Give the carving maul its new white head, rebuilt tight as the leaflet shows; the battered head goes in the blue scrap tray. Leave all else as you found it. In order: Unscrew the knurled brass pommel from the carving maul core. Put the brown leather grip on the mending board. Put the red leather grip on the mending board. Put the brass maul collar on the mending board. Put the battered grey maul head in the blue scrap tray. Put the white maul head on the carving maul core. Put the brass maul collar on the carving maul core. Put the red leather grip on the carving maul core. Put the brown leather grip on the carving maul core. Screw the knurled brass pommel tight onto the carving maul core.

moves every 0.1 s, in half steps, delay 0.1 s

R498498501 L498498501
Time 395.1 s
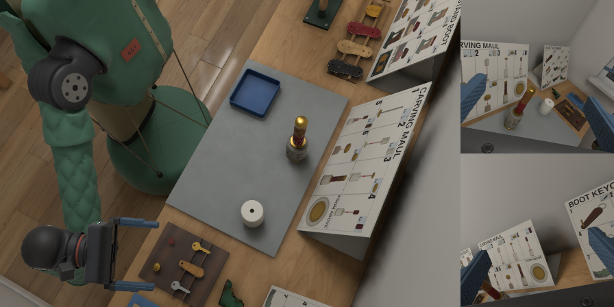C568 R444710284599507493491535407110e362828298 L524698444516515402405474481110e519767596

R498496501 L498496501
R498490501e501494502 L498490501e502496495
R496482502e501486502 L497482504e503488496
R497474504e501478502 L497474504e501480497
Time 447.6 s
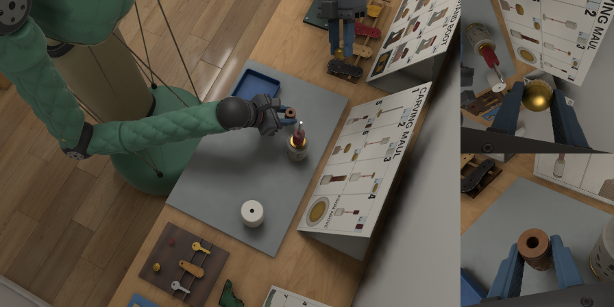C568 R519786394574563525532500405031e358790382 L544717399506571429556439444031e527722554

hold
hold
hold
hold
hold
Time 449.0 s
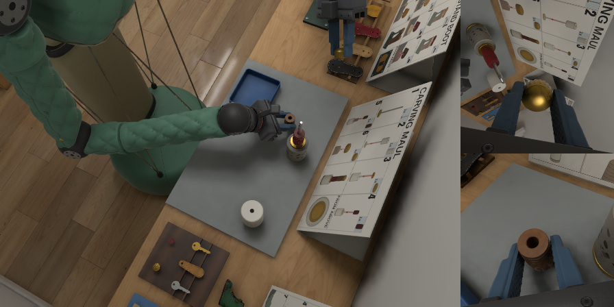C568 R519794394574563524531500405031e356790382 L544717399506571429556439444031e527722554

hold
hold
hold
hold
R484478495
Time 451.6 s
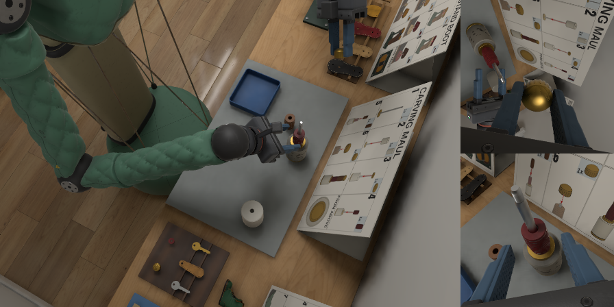C568 R518766369570564531541500409054e364783354 L544717399506571429556439444031e527722554

R521520510e524506517
R514512506
R506506504
hold
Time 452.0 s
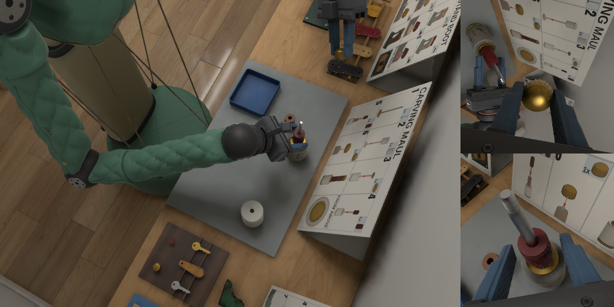C568 R523770371570564531541500409051e368784357 L544717399506571429556439444031e527722554

R497498499500500500497
R497496499500500500460
R497496499500500500460
R497498499500500500460
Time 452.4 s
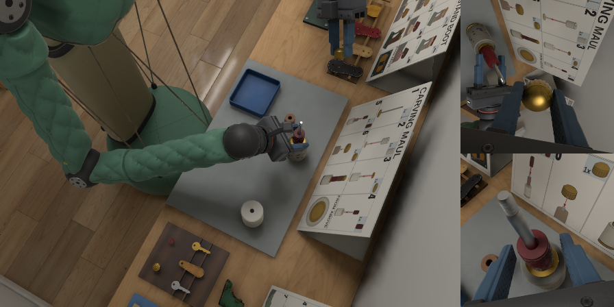C568 R523771371570564531541500409049e368784358 L544717399506571429556439444031e527722554

R497498499499500498469
hold
hold
hold
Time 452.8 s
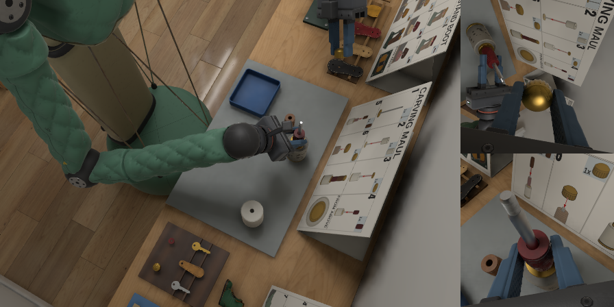C568 R523771372570564531541500409031e368784358 L544717399506571429556439444031e527722554

hold
R497470499
R497440499
R497412499e547490481
R497398499e557488481
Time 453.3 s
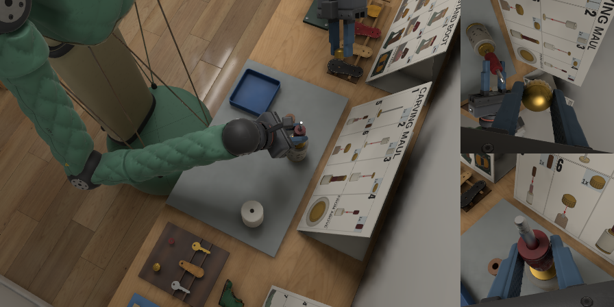C568 R523763372570564531541500409031e370783356 L544717399506571429556439444031e527722554

R497394499e562486476
R496402497e561484474
R496408497e558482478
R492424502
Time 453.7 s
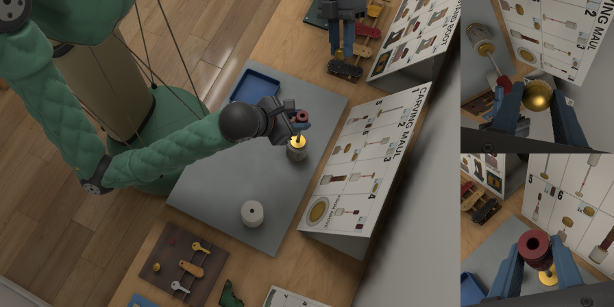C568 R523742371570564531541499409031e381781352 L544717399506571429556439444031e527722554

R471458510
R447504519500498500500
R430544526e423520520
R422568527502496499500e401522529
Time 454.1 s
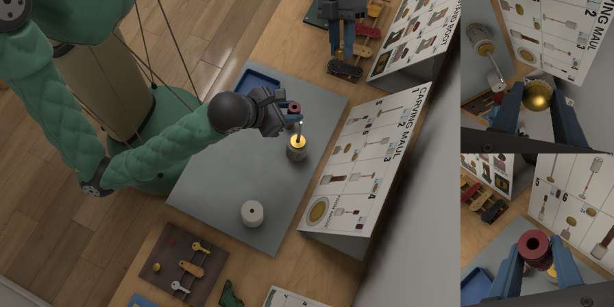C568 R516737374570564531541499409031e381779349 L544717399506571429556439444031e527722554

R427584527e391518532
R434592524500496500500e393510531
R439596521e397504531
R444598519500498500500e401500531
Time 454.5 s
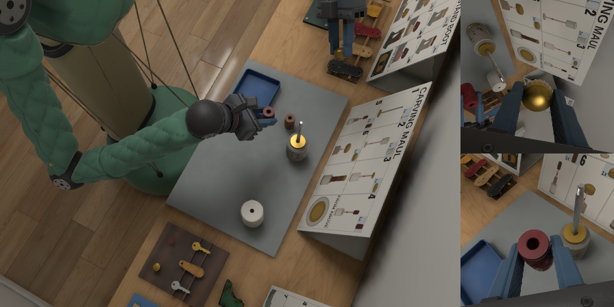C568 R502756380569564533544500410031e357783356 L544717399506571429556439444031e527722554

R449598519500498500500e410496529
R449600519e416494528
R461590512e437494522
R475578508e459496516
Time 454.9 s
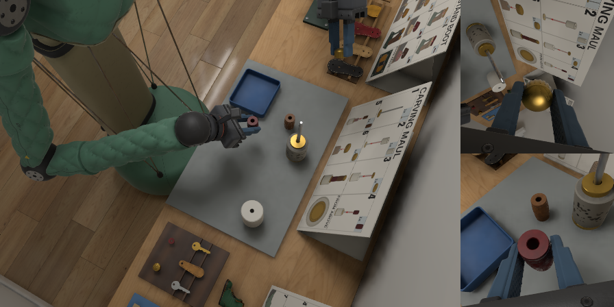C568 R491777384569564534545500411031e336783363 L544717399506571429556439444031e527722554

R487556502500498500500e482498509
R496536500e494500505
R497516499e503500501
Re506502499
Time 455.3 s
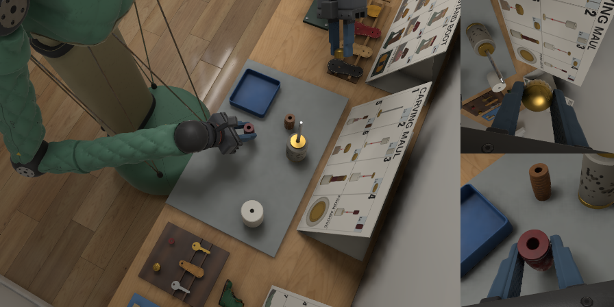C568 R489788384569564535545500411031e329782366 L544717399506571429556439444031e527722554

hold
hold
hold
R497498499
R497506499
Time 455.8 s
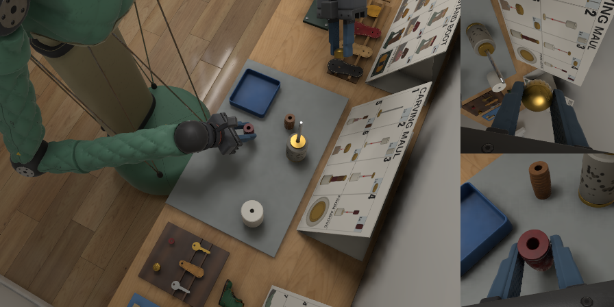C568 R489788384569564535545500411031e328782366 L544717399506571429556439444031e527722554

R497520499
R498526501
R497522499
R497512499
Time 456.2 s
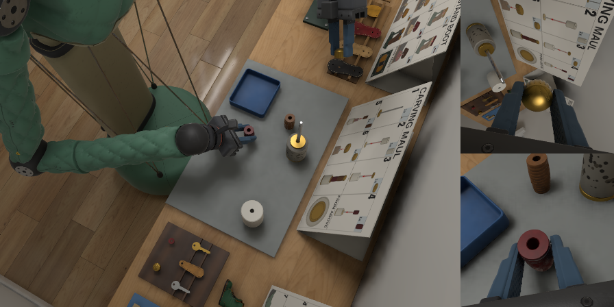C568 R489793384569564535545500411031e327782366 L544717399506571429556439444031e527722554

hold
R498500501
hold
hold
R497498499500500500515
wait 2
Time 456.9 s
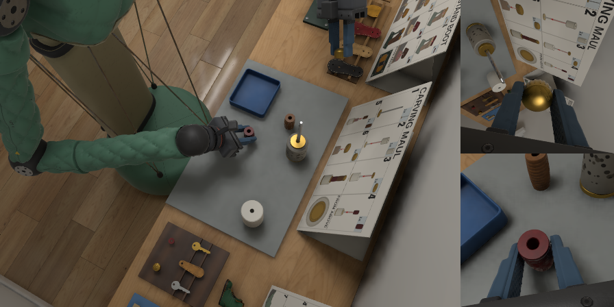C568 R489794384569564535545500411031e327782366 L544717399506571429556439444031e527722554

hold
R498498501
hold
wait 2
R485478492
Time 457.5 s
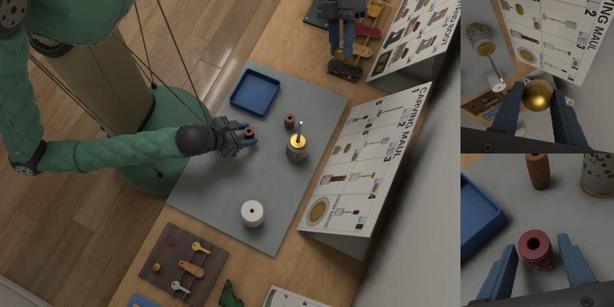C568 R489794384569564535545500411046e327782367 L544717399506571429556439444031e527722554

R472454485500502500504
R474434475
R489424470502500499512
R528424466502502499500
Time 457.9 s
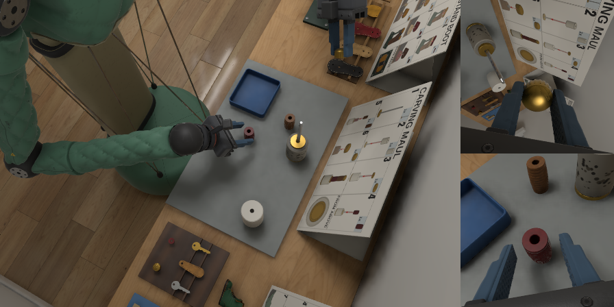C568 R485786382569564534544500410050e325780364 L544717399506571429556439444031e527722554

R565436465500504500504e597516474
R590450465500504500500e617518480
R592464466e615512481
R582476468501502497500e600506482
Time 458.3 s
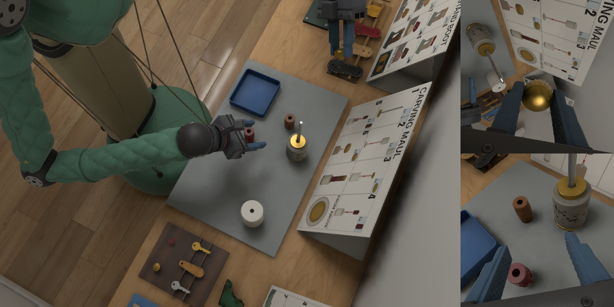C568 R497773374570564533543500410062e341782358 L544717398506571429556439444031e527722554

R569486473501504497500e581504489
R550494480
R531496487
R514498493
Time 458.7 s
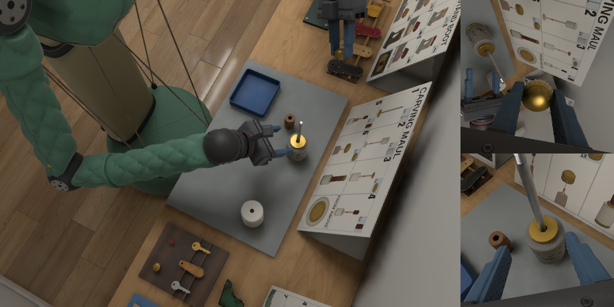C568 R513770368571563532541500409062e357783355 L544717399506571429556439444031e527722554

hold
hold
hold
hold
R509508505
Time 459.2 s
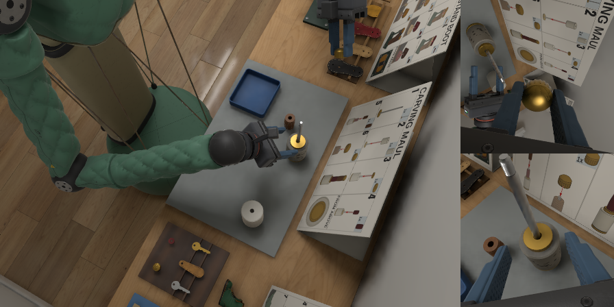C568 R515770368571563532541500409062e359783354 L544717399506571429556439444031e527722554

R521520512500502500497
R527526514
R526524512
R522518509
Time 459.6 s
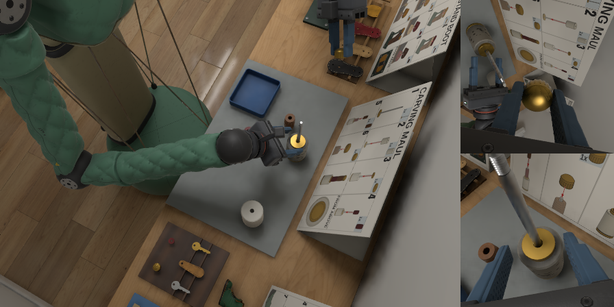C568 R520774370571563531540500408059e362784357 L544717399506571429556439444031e527722554

R515512508
R506504504
R500500500
R497498499500500500497
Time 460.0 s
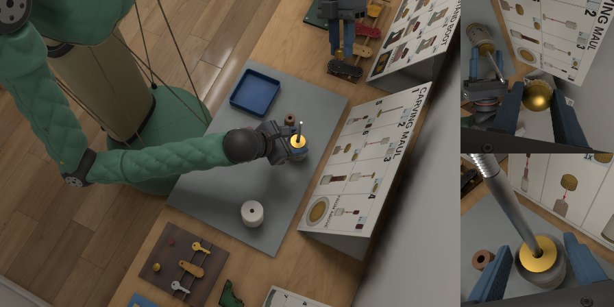C568 R523777371571563531540500408059e365784358 L544717399506571429556439444031e527722554

R497498499500500500460
R497498499500500500460
R497498499500500500490
R497498499500500500490
R497498499500500500490
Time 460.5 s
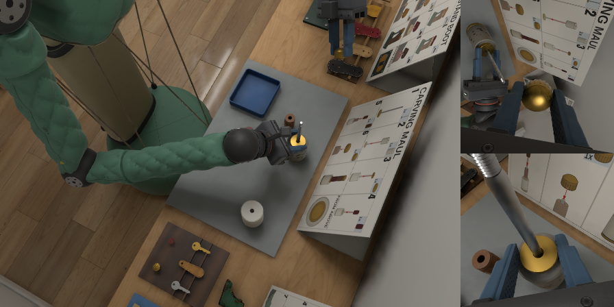C568 R523777371571563531540500408041e365784358 L544717399506571429556439444031e527722554

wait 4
R497472499
R497442499e530496492
R497414499e542494486
R497398499e550490480
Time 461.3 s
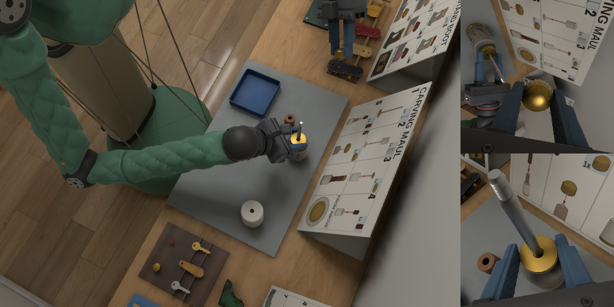C568 R523772371571563531540500408041e367784357 L544717399506571429556439444031e527722554

R497390499e556486474
R497396499e559484475
R497408499e556486477
R494420496e549486478
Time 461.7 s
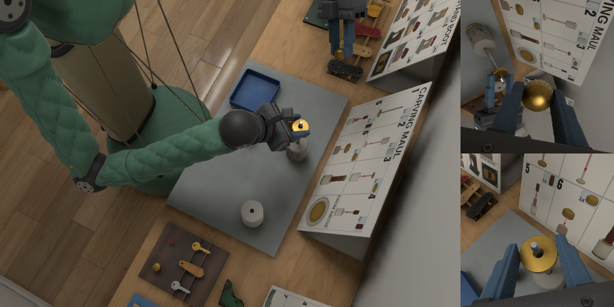C568 R523751371571563531540500408041e376781353 L544717399506571429556439444031e527722554

R481440489500502500500e524490481
R463466485500504500500e492496488
R446514477499506498500e445506501
R439560472502508499500e410514513
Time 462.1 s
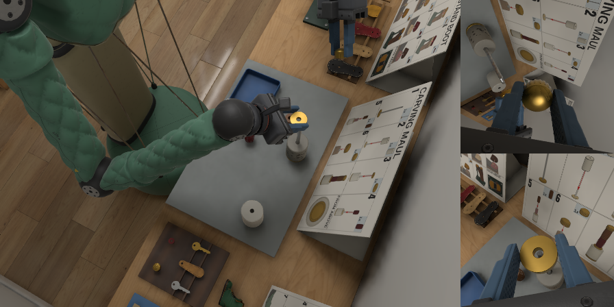C568 R520738370571564530539500408041e380780349 L544717399506571429556439444031e527722554

R447590475502506499500e402514522
R463600483500504500500e416510528
R471608487500504500500e426508530
R473610486500504500500e431508527
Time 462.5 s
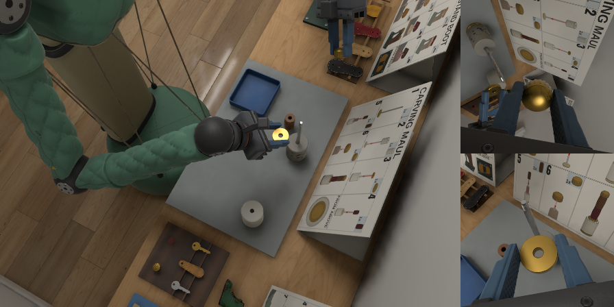C568 R509755365573563527535500406041e360782354 L544717399506571429556439444031e527722555

R471610487e435504527
R472602489500504500500
R478590491
R486580494
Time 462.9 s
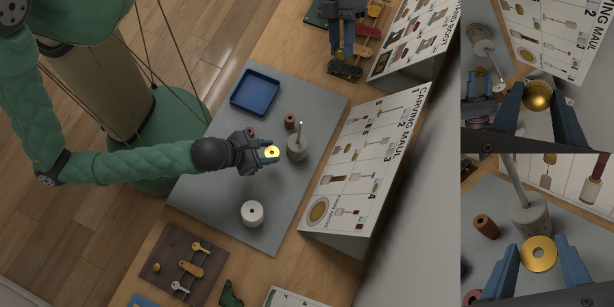C568 R504778362573563526533501405041e344783360 L544717399506571429556439444031e527722554

R494554496
R497536499
R497516499
hold
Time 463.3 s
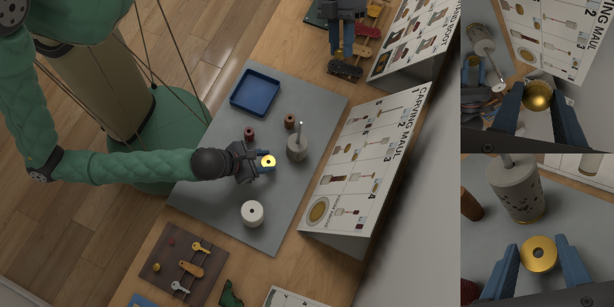C568 R503791362573563525532501405041e339783362 L544717399506571429556439444031e527722554

hold
hold
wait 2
R498496501
R499496503
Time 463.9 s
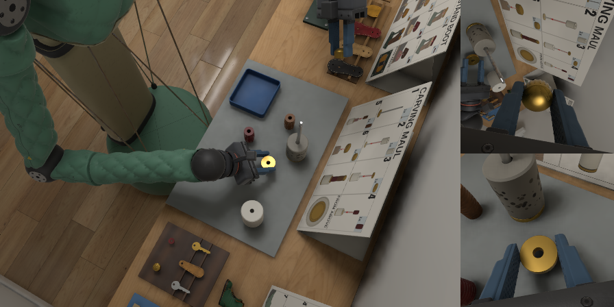C568 R503792361573563525532501405041e339783362 L544717399506571429556439444031e527722554

hold
hold
hold
R497512499499500498500
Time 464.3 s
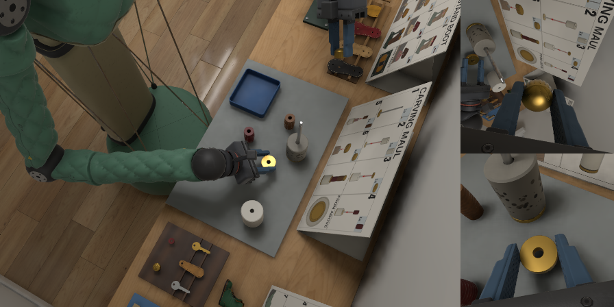C568 R503792362573563525532501405041e339783362 L544717399506571429556439444031e527722554

R497526499
R497526499
R499516498
hold
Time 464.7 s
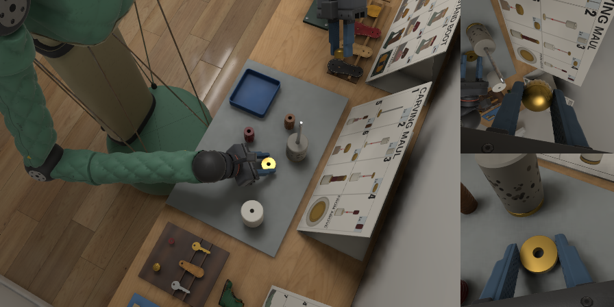C568 R503797362574563525532500405041e338783363 L544717399506571429556439444031e527722554

R497500499
hold
hold
R497498499500500500513
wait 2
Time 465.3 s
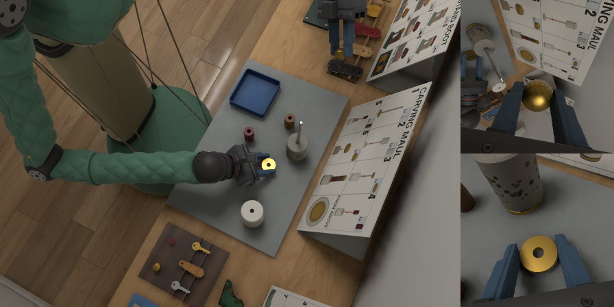C568 R503798362574563525532500405041e338783363 L544717399506571429556439444031e527722554

hold
hold
hold
R482482495
R471466490500500500506e487496491
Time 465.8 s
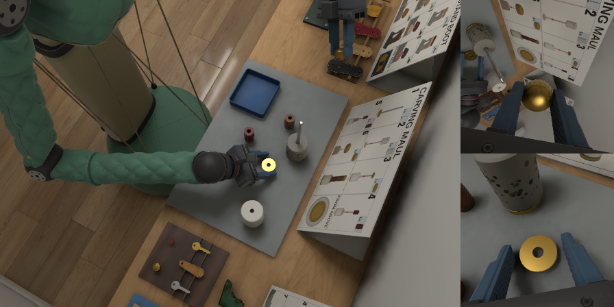C568 R503798362574563525532500405054e338783363 L544717399506571429556439444031e527722554

R471452492500498500500e495496485
R490442503500496500519e514496479
R524440513498492501500e552500474
R554446523498490501508
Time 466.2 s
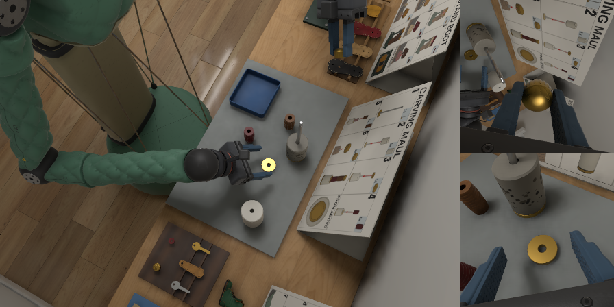C568 R499787361573563526534500406073e336782360 L544717399506571429556439444031e527722554

R561456528501490502500
R552462523501492502503
R533472517
R521478510500496500500
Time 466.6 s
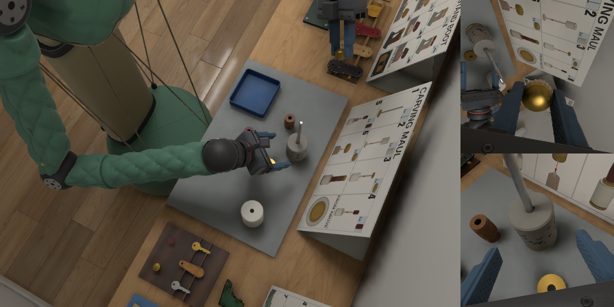C568 R511779366570564530540500408084e351783356 L544717398506571429556439444031e527722554

R507488505
hold
hold
hold
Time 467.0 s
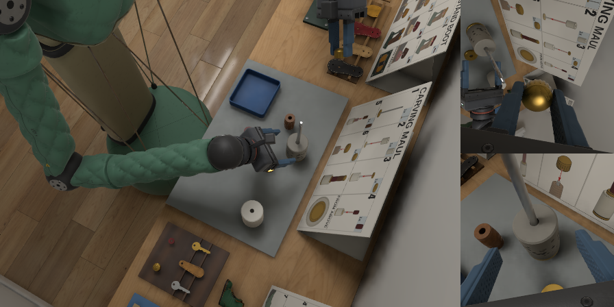C568 R513777367570564531541500409084e355783355 L544717399506571429556439444031e527722554

R514512506
R529526514499500498496
R535532516
R534530514500500500496
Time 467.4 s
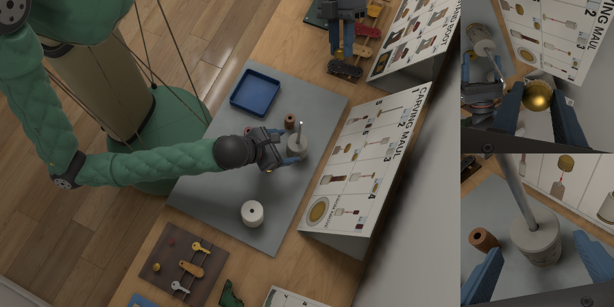C568 R517781369570564531541500409080e357783357 L544717399506571429556439444031e527722554

R529524513
R521518510e527506518
R509510505e518506513
Re511502504
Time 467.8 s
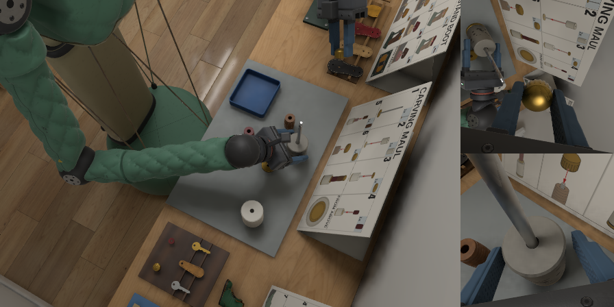C568 R523786371570564531541500409076e362785360 L544717399506571429556439444031e527722554

hold
R497496499500500500460
R497498499500500500460
R497498499500500500460
R497498499500500500460
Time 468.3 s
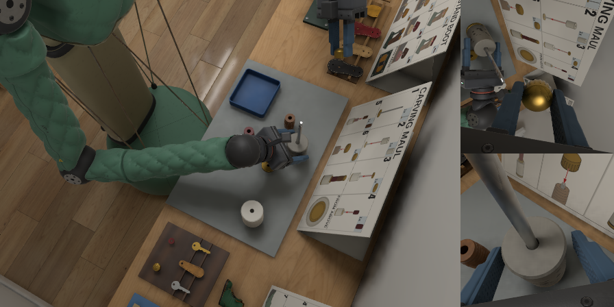C568 R523787371570564531541500409072e363785361 L544717399506571429556439444031e527722554

R497496499500500500490
R497496499500500500490
R497496499500500500490
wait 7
R496496497
hold
hold
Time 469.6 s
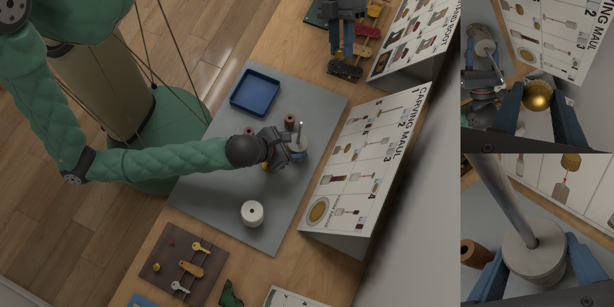C568 R523787371570564531541500409059e363785361 L544717399506571429556439444031e527722554

hold
R496472500
R496442500
R497414499
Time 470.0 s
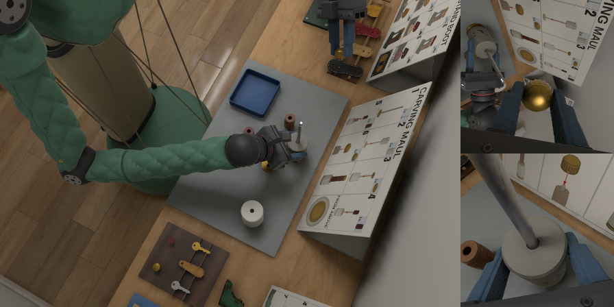C568 R523783371570564531541500409059e363785360 L544717399506571429556439444031e527722554

R497398499e542494481
R497388499501500497500e549492482
R498390501e552490479
R497390499e558486473
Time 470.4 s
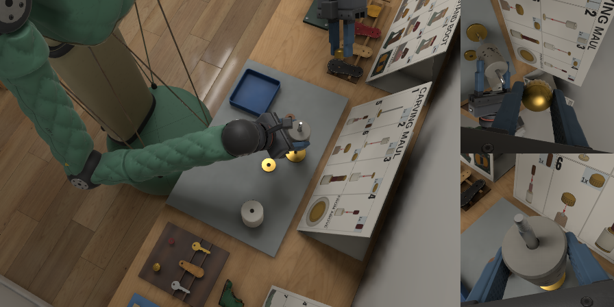C568 R523763371570564531541500409059e370783356 L544717399506571429556439444031e527722554

R497390499e563484473
R497400499e562482476
R497408499e560480477
R496414500e559480480
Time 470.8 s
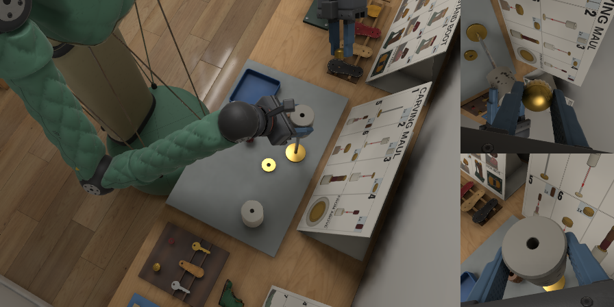C568 R523741371570564531541500409059e381780351 L544717399506571429556439444031e527722554

R494424505
R483456524500496500500
R471498545500490500500
R459534562500488500500
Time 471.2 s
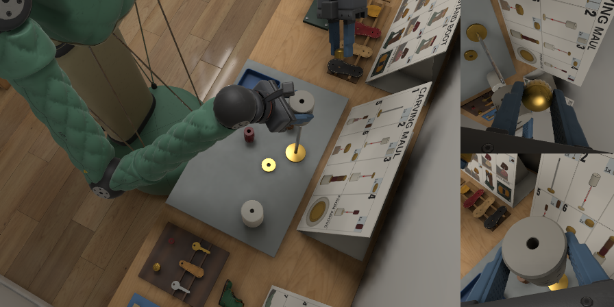C568 R521730375569564532543500410059e389777348 L544717399506571429556439444031e527722554

R453554572500486500500e448524535
R451564578500484500500e442524540
R451564578502484499500e439520535
R451566578502484499500e439516530
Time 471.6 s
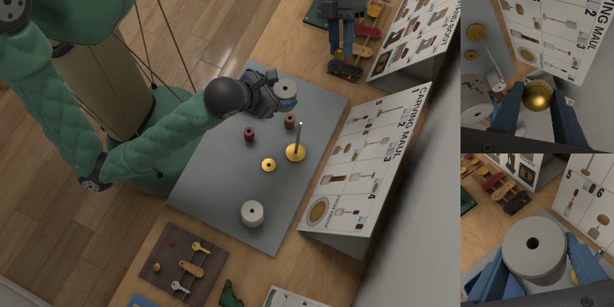C568 R512742390566564539552499415059e378782354 L544717399506571429556439444031e527722555

R451566578500484500500e441514529
R452564575500484500500e445510529
R452564575500484500500
R452568575500486500500
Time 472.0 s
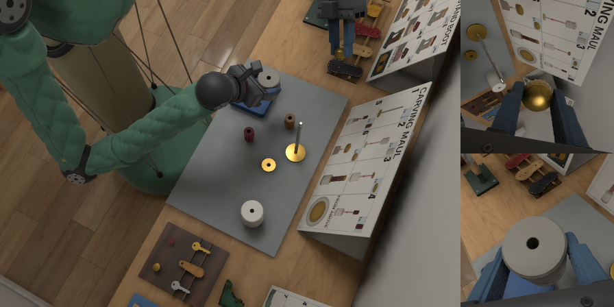C568 R502756407561564547561500421059e364785361 L544717399506571429556439444031e527722554

R454568570500486500500
R465564551500490500500
R478560529500494500500e470502515
R490546512
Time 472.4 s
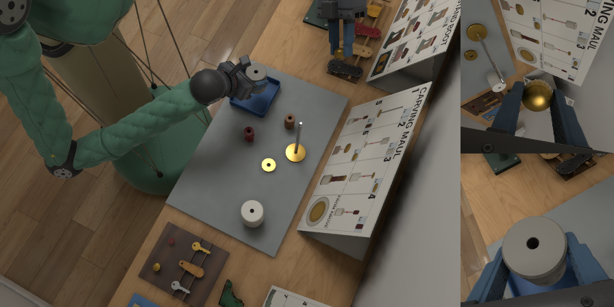C568 R495771420557565551568499426059e352786365 L544717399506571429556439444031e527722554

R495530503
R497514499
hold
hold
